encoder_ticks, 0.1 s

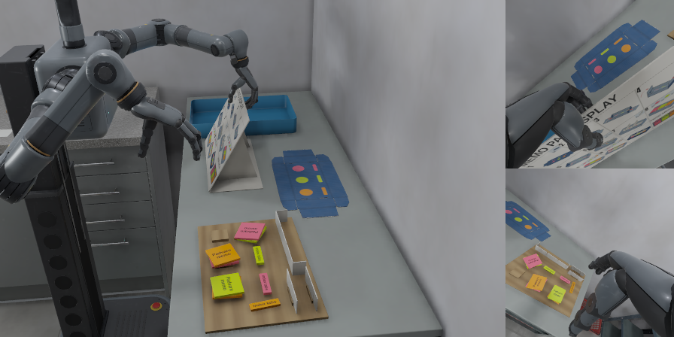R joints -28 63 68 130 88 -97 11, 343 -500 422, 0 0 -100, 100 0 0, 96, tips 17 -13 122, 29 106 123, 6 107 125, -18 107 121. L joints 60 73 -57 114 81 -85 54, 535 229 248, -47 -1 -88, -88 -3 47, 46, tips 17 -15 124, 26 -77 125, 6 -79 125, -15 -77 121. Torso joints 767. Base. Camera 454 -1511 909, 6 88 -47, 100 -9 -3
1730,2767,2821,3527,3054,941,2167,96,17,-13,122,29,106,123,6,107,125,-18,107,121,2728,2883,1404,3340,2971,1086,2665,46,17,-15,124,26,-77,125,6,-79,125,-15,-77,121,767,0,0,2048

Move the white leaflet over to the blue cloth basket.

1730,2767,2821,3527,3054,941,2168,96,17,-13,122,29,106,124,6,107,125,-18,107,121,2728,2883,1404,3340,2972,1086,2665,38,17,-19,124,26,-72,125,6,-74,125,-15,-73,121,767,0,0,2048
